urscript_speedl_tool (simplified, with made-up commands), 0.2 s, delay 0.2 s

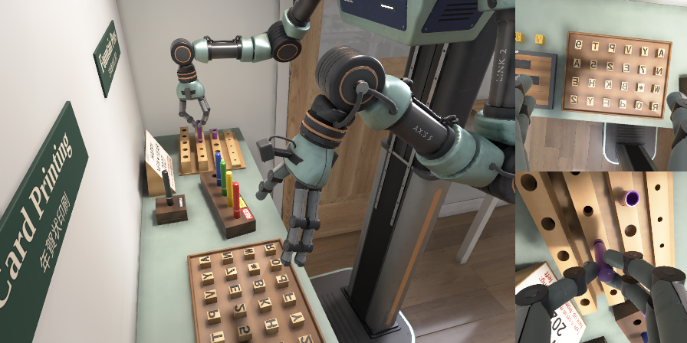R -204 501 1031, 10 99 -2, 99 -10 -2, 3, tips 0 -10 144, 12 10 146, -12 9 146. L 31 356 387, -36 93 -11, -29 0 96, 126, tips 0 75 145, 12 -74 147, -12 -74 147. Base. Camera 625, 0 56 83, 100 0 0

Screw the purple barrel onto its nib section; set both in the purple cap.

right: speedl(in_tool([0.010, 0.000, 0.003, 0.02, -0.19, 2.05]), a=5)
right: rq_move(255)
right: set_thumb([0.000, 0.000, 0.000])
right: set_index([0.000, 0.000, 0.000])
right: set_middle([0.000, 0.000, 0.000])
left: speedl(in_tool([0.002, 0.002, 0.000, 0.00, 0.00, 0.00]), a=5)
left: rq_move(0)
left: set_thumb([0.000, 0.000, 0.000])
left: set_index([0.000, 0.000, 0.000])
left: set_middle([0.000, 0.000, 0.000])
set_base([0.000, 0.000, 0.00])
